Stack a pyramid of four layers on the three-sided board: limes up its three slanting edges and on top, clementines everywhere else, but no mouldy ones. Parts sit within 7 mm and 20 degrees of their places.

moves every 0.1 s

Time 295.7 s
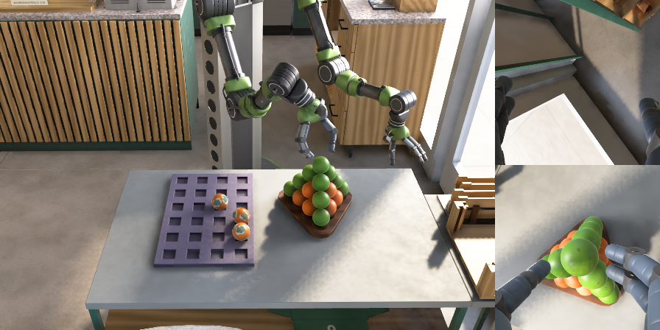C535 R552695548521585451408500461062t500460645i512539647m488540647e496702629 L652764629535582455450557565126t500575645i512426647m488426647e588708711

R478455536493500496500t500488500
R474458542493500495500
R472464544493500495500
R473469543493500495500
R476475538494500496500
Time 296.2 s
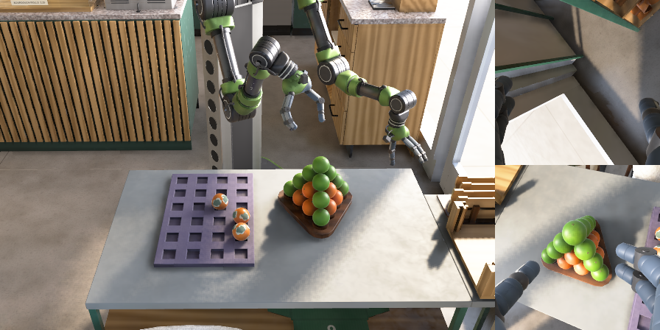C535 R543679564526578443408503461079t500451645i512548647m488547647e492706634 L651764629535582455450557565126t500575645i512426647m488426647e588708711

R480481532495500497500
R487488521
R493494512
hold
hold
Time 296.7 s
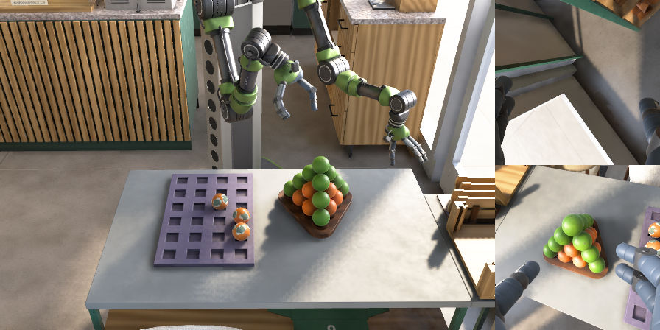C535 R539675571528575440408503461079t500451645i512548647m488547647e490709637 L652764629535582455450557565126t500575645i512426647m488426647e588708711

R499499501
hold
hold
hold
hold
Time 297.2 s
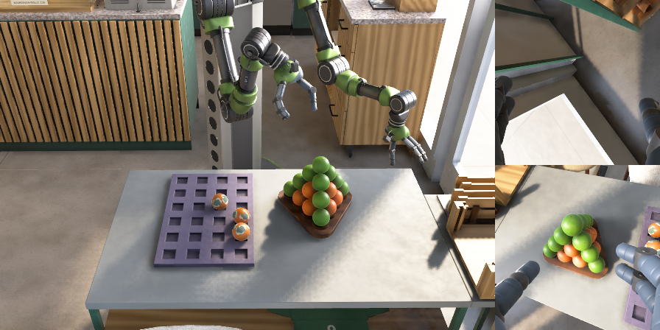C535 R538675571528575440408503461079t500451645i512548647m488547647e490708637 L652764629535582455450557565126t500575645i512426647m488426647e588708711

R499500500
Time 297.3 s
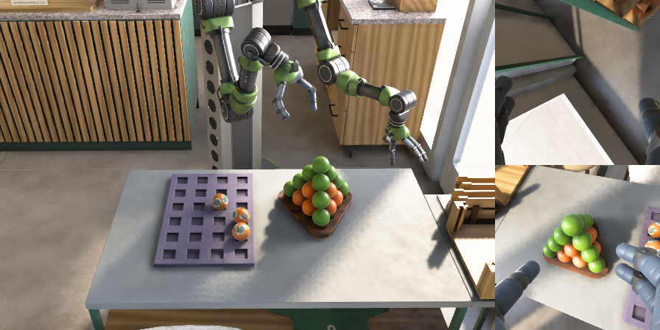C535 R538675571528575440408503461079t500451645i512548647m488547647e490708637 L652764629535582455450557565126t500575645i512426647m488426647e588708711

hold
hold
R499499501
hold
hold
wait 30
done
